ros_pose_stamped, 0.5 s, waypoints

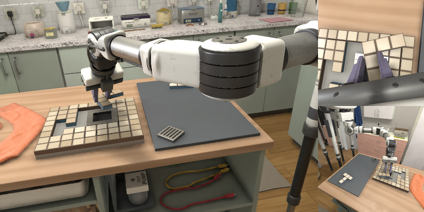R 804 -276 80, 16 -48 -86, -95 -33 1, 29. Base. Camera 750 516 426, -14 -88 -45, -98 18 -5
pose: {position: {x: 0.8041, y: -0.2755, z: 0.0802}, orientation: {x: 0.787, y: -0.559, z: 0.209, w: 0.156}}
gripper: {position: 0.0290}
base: {forward: 0.0000, left: 0.0000, turn_left: 0.000}

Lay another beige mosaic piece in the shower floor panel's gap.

pose: {position: {x: 0.8718, y: -0.2753, z: 0.0680}, orientation: {x: 0.687, y: -0.677, z: 0.186, w: 0.184}}
gripper: {position: 0.0001}
base: {forward: -0.0002, left: -0.0002, turn_left: 0.000}
